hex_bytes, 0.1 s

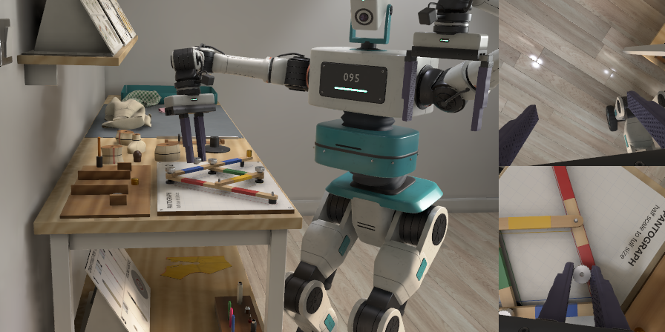R -128 363 1520, 15 97 -21, -81 0 -59, 25. L 380 179 1142, 0 100 0, -76 0 65, 128. Base. Camera 452, 1 24 97, 100 -3 0

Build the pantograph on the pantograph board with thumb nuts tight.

9057F08318767F9643FFF800800800800800800000800800800
